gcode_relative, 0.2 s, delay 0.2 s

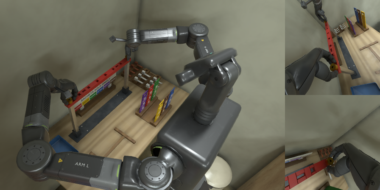R 541 -352 315, -1 -1 -100, 63 -78 0, 28, tips 16 24 124, 24 68 126, 6 66 124, -10 43 56, -22 42 51. L 540 81 316, 1 1 -100, -16 99 1, 27, tips 15 -26 124, 24 -67 125, 6 -69 126, -10 -43 56, -22 -42 51. Base. Camera -45 472 1127, 32 -59 -74, -80 -59 11

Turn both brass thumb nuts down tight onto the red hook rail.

T1 G91 G1 X0.8 Y-0.2 Z-0.1 A0.1 B-0.2 C16.8 S30.7
T1 M100 (index) 0.0 1.1 0.0
T1 M100 (middle) 0.0 1.2 1.0
T1 M100 (ring) 0.1 -1.7 4.3
T1 M100 (little) 0.1 -2.1 4.7
T2 G91 G1 X0.0 Y0.0 Z0.0 A-0.1 B0.2 C16.9 S30.7
T2 M100 (ring) 0.2 0.7 1.4
